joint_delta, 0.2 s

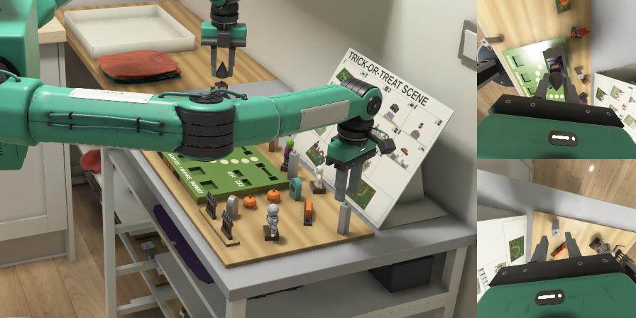R joints 92 21 -98 53 -84 85 -96, 781 -195 913, 0 0 -100, -79 -61 0, 36. L joints 112 52 -110 102 103 -84 130, 585 293 995, 0 -1 -100, 99 -12 0, 30. Torso joints 582. Base. Camera 294 -1576 1709, 16 88 -45, 99 -16 5

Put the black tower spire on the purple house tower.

L497501499502497503501470 B500500500
